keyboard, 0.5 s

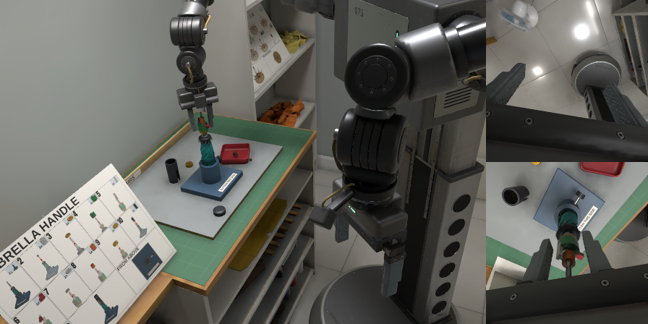R -189 673 1214, 0 100 0, 95 0 30, 42. L 130 521 488, 0 100 0, -38 0 93, 110. Base. Camera 902, -5 56 83, 100 10 0

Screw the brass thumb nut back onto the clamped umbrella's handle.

R> a2 r61 w2
